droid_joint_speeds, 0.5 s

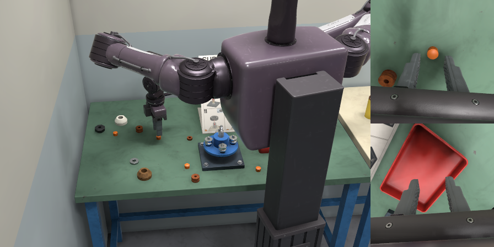R joints 103 55 -123 138 -69 -11 51, 297 -196 112, 1 0 -100, -88 -47 -1, 37. L joints 96 43 -126 94 -58 3 -127, 481 248 42, -1 0 -100, -100 -5 1, 34. Torso joints 803. Base. Camera -929 546 1047, 79 -23 -56, -29 -96 -2

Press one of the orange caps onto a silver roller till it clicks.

[0.00, 0.00, 0.00, 0.00, 0.00, 0.00, 0.00, 0.66, -0.06, -0.03, -0.01, -0.05, 0.04, -0.01, -0.01, 0.69, 0.000, 0.000, 0.000, 0.000]
